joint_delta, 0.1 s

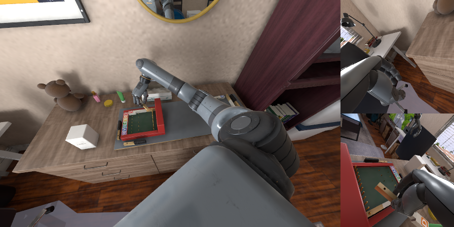R joints 43 37 -22 72 84 -94 -73, 609 -234 122, -2 3 -100, -13 99 3, 8, tips 17 36 123, 25 61 124, 6 59 124, -13 42 57. L joints -35 71 16 127 40 -58 56, 439 453 175, 1 -1 -100, -90 -43 -1, 23, tips 17 -27 124, 25 -67 125, 6 -67 125, -14 -68 121. Torso joints 699. Base. Head -38 52. Camera 110 -82 649, 49 -36 -79, -61 -79 -2

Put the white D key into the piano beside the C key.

R548480471433518429387492t502519492i499490497m500490495r500499501 L500500500500501500500501t500500500i500500500m500500500r500500500 B500500500
